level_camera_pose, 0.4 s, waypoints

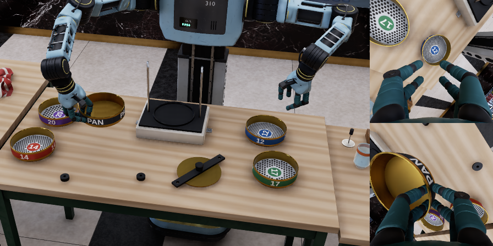R -317 948 1351, 25 94 23, -71 34 -62, 0, tips 18 -6 130, 19 7 130, -19 6 130, -19 -6 130. L 388 924 1437, -18 94 30, -47 -35 81, 31, tips 19 23 131, 19 -24 131, -19 -24 131, -19 24 131. Base. Camera 1145, 2 58 81, 100 -3 0
R421737588525594523429534438000t500500500i500500500m500500500r500500500 L597731609482594530453465581031t500500500i500500500m500500500r500500500 B500500500

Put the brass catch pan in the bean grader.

R418737589526594522429534438000t500528481i499462470m499463470r499539466 L594730610483594529452466581031t500501500 B480425499
